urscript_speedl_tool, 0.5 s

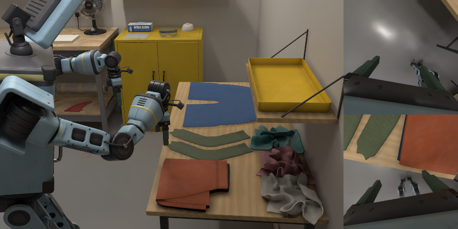R -70 766 1342, 0 100 0, 31 0 -95, 110. L -308 760 1728, 0 100 0, 31 0 -95, 110. Base. Camera 1717, -2 45 89, 100 4 0

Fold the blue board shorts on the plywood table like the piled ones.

speedl(in_tool([0.000, 0.000, 0.000, 0.00, 0.00, 0.00]), a=5) # right
rq_move(0) # right
speedl(in_tool([0.000, 0.000, 0.000, 0.00, 0.00, 0.00]), a=5) # left
rq_move(0) # left
set_base([0.047, 0.169, -0.138])
